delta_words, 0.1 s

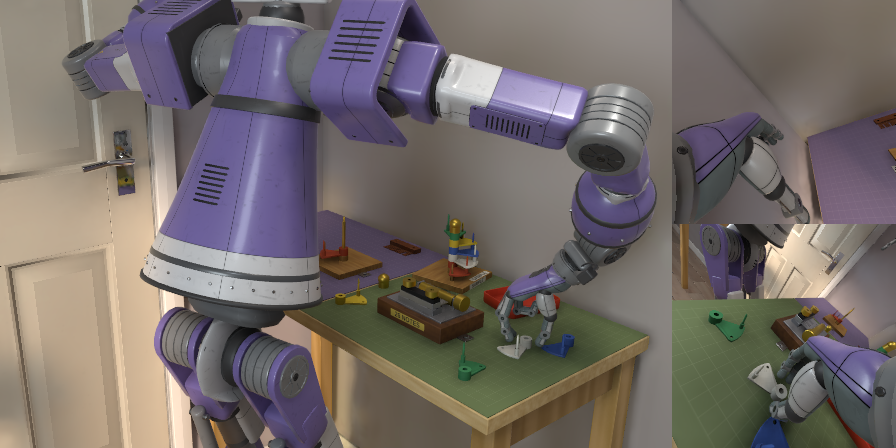R 336 600 1189, 0 100 0, -87 0 50, 35, tips 15 22 124, 23 72 125, 6 72 125, -10 40 66. L -205 242 1741, 0 100 0, -55 0 -83, 96, tips 15 12 123, 21 -106 124, 4 -106 125, -13 -107 122. Base. Camera 1420, 0 32 95, 100 -1 0

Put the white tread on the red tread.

R right 0 close 5t500504500i500496500m501496500r500500500 L right 0 B500500500
